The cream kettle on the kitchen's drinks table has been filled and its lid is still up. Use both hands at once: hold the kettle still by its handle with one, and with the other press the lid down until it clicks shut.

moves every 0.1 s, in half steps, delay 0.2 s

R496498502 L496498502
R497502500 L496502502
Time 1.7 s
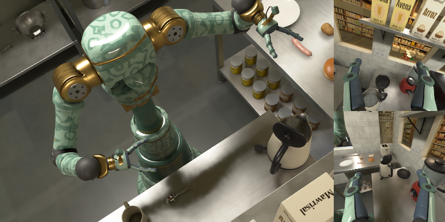C561 R454746350594520526528493404083t500451596i500549597e376779367 L551709407559518421424480438083t500550596i500451597e525756471

R499510502e493504497 L496508502e500510500
R497520503e488512493 L499518502e502518501
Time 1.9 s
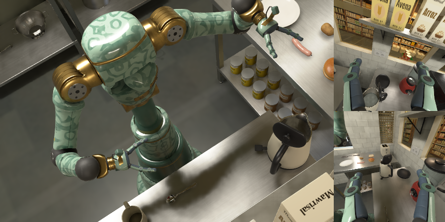C561 R454746350594520526528493404083t500451596i500549597e376779367 L551710407559519421424480438083t500550596i500451597e525757471

R496530502e486522491 L499528502e502528504
R497538500e488530493 L496538502e500538503
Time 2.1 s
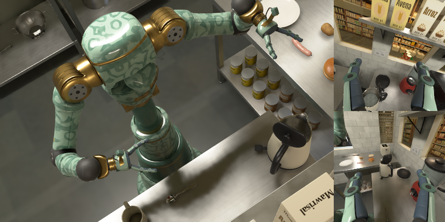C561 R454748350594520526528493404083t500450596i500549597e374780367 L551712407559518421424480438083t500550596i500451597e525759471

R497546500e488536498 L496546502e497548500
R496550502e489538501 L496552502e494552498
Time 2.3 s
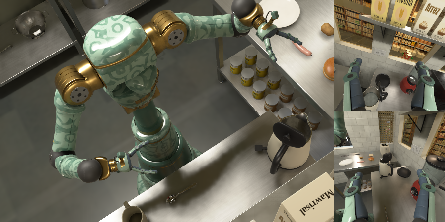C561 R454753350594520526528493404083t500450596i500549597e373784366 L551716407559519421424480438083t500550596i500451597e525763472

R497548503e492538501 L497548503e496550499
R499544502e494536498 L499542502e500542500
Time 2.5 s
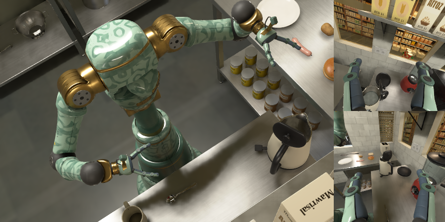C561 R454758350594520526528493404083t500450596i500549597e371788366 L551722407559519421424480438083t500550596i500451597e525769471

R497538500e495534496 L497536500e502536501
R497538500e495534496 L497538500e500538500
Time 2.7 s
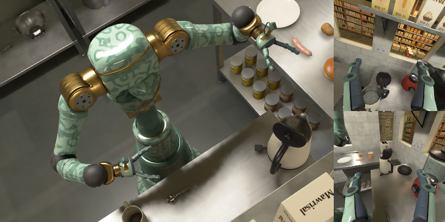C561 R454763350594520526528493404083t500451596i500549597e370792366 L551727407559518421424480438083t500550596i500451597e524774471

R497536503e495534496 L497538503e500538500
R497536503e497536495 L497536503e503536500
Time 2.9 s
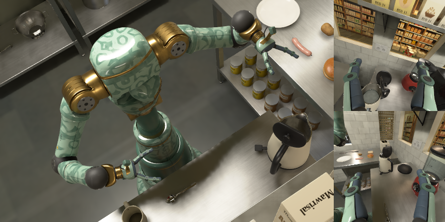C561 R454768350594520526528493404083t500450596i500549597e370796366 L551731407559519421424480438083t500550596i500451597e524778471

R497538500e497538495 L496536502e503538500
R497542500e497538497 L497540500e501542498
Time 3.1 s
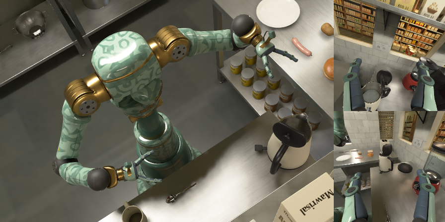C561 R454772350594520526528493404083t500450596i500549597e369799366 L551736407559519421424480438083t500550596i500451597e525782472

R497542503e496538499 L499542502e498544499
R497538503e495536496 L497538503e500540500
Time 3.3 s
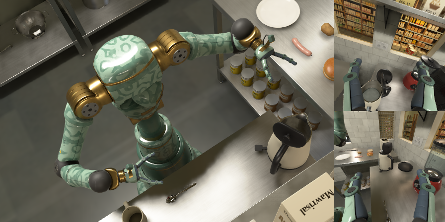C561 R454777350594520526528493404083t500450596i500549597e369804365 L551740407559519421424480438083t500550596i500451597e525787471

R497538500e497536495 L496538502e503538500
R497542500e495538496 L497540500e501542498
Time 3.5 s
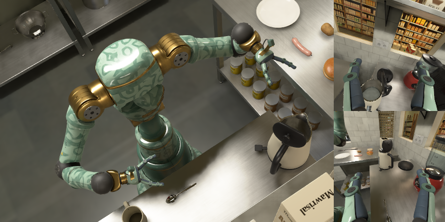C561 R454781350594520526528493404083t500450596i500549597e368808365 L551745407559519421424480438083t500550596i500451597e525792471

R499540502e497538497 L499540502e501542498
R497538503e497536497 L497538503e500540500
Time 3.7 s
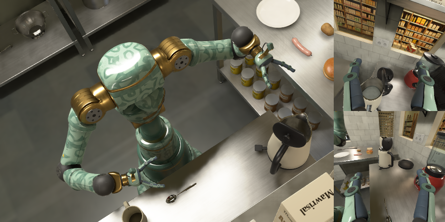C561 R454786350594520526528493404083t500450596i500549597e368812365 L551749407559519421424480438083t500550596i500451597e525796471

R497538503e495534496 L497538503e500540500
R497538500e495534496 L496538502e501538498
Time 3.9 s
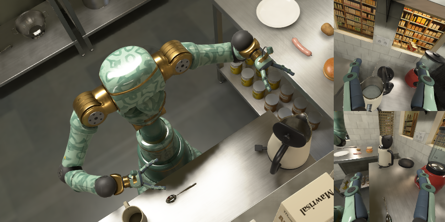C561 R454790350594520526528493404083t500450596i500549597e367816365 L551754407559518421424480438083t500550596i500451597e525801471

R497536500e497534495 L497536500e503538500
R499534502e496532492 L499534502e504534498
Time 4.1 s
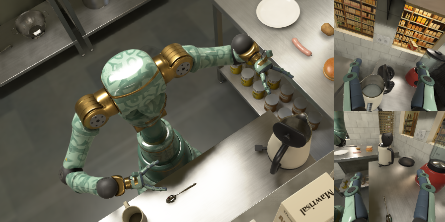C561 R454794350594520526528493404083t500450596i500549597e367820364 L551758407559519421424480438083t500550596i500451597e525805471

R497528503e496530489 L497526503e508528499
R497518503e496520489 L497516503e507518501
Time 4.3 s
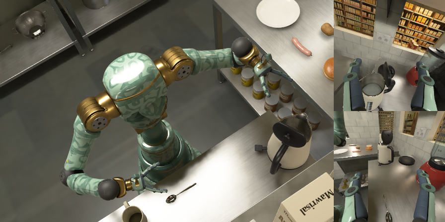C561 R454798350594520526528493404083t500450596i500549597e366823364 L551762407559519421424480438083t500550596i500451597e525809471

Re497506495
hold
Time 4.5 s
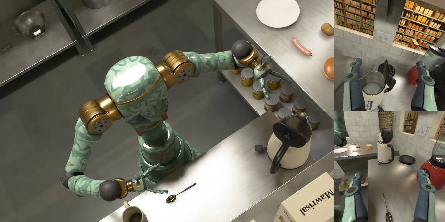C561 R454801350594520526528493404083t500450596i500549597e365826362 L551764407559519421424480438083t500550596i500451597e526811471

hold
R497500500
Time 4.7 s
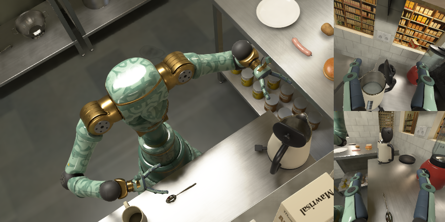C561 R454800350594520526528493404083t500450596i500549597e365825362 L551764407559518421424480438083t500550596i500451597e526811471

hold
R499500502 L497500500t500497500i500505500
R510502503499500502500 L497502497502496501500t500488500i500512500
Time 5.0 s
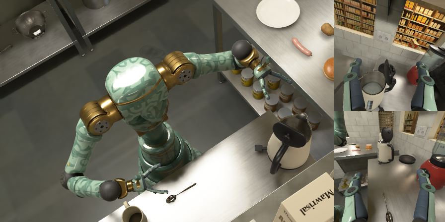C561 R454801350594520526528493404083t500451596i500549597e365825362 L551764407559518421424480438083t500550596i500451597e526811471

R525506507499502504500 L495504493505492504500t500488500i500512500
R542510511501504508500 L494506488509486505500t500490500i500511500
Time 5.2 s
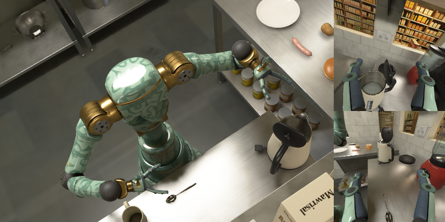C561 R455801351594520526528493404083t500450596i500549597e366825362 L551764407560519422425480437077t500545597i500457597e526811471

R557514513500504510500 L494508482511482506500t500493500i500511500
R573518515498502512500 L495512478509480508500t500495500i500511500
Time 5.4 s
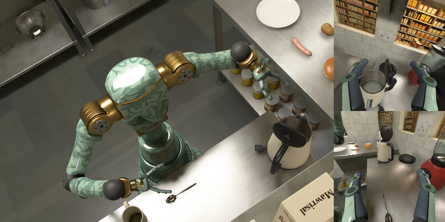C561 R460802352594523525527494404083t500450596i500549597e369825359 L551765405563523426428481433063t500537597i500464597e528807472

R587522519500504513500 L493516474511480509500t500495500i500511500
R595524520500504513500 L491516472512480507500t500495500i500511500
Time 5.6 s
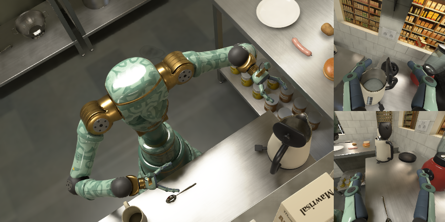C561 R468804353593527524526494404083t500450596i500549597e376826356 L551767403568527432434481427052t500533597i500470597e529802473

R595524520498504512500 L491514472512480507500t500493500i500512500
R592524520498504512500 L493516474511480509500t500492500i500512500
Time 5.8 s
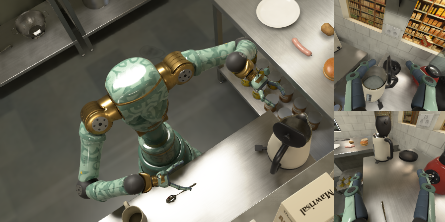C561 R478807355592532522525496403083t500450596i500549597e386827353 L550769399572532438440483421043t500530597i500477597e531793475

R592524520498504512500 L493516477509480508500t500492500i500506500
R590526519498504512500 L493518477509480508500t500488500i500504500
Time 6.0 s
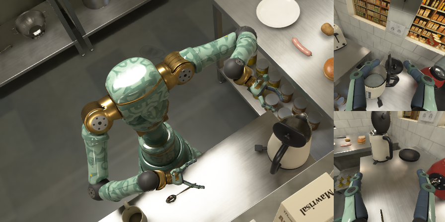C561 R489810357591536521524496403083t500450596i500549597e397829353 L550771396575537446447485417031t500526597i500484597e530776478

R591526517500504513500 L491518472511480509500t500495499i500507498
R591528517500504513500 L491516470512480507500t500484494i500525487
